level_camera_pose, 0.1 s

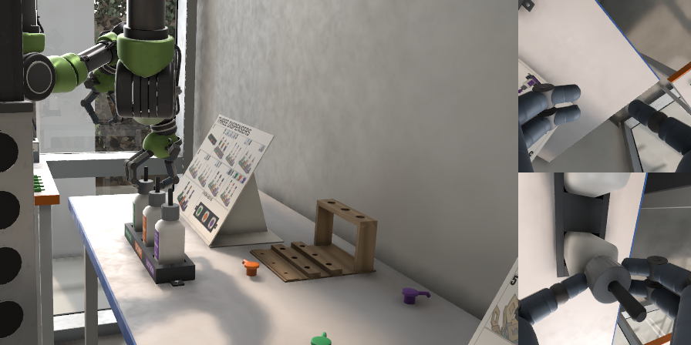R -252 342 1372, -32 92 -23, -74 -39 -54, 30, tips 0 -23 128, 12 24 130, -12 23 130. L -406 223 1617, 0 100 0, -90 0 43, 45, tips 0 32 130, 12 -31 131, -12 -31 131. Base. Camera 464, 1 20 98, 100 -5 0
R437585593468592477426461446030t500500500i500500500m500500500 L398556654500600500410500543045t500500500i500500500m500500500 B500500500

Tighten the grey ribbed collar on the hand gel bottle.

R437586593460592497408460493014t500511495i500489496m500492497 Li500500499m500500499
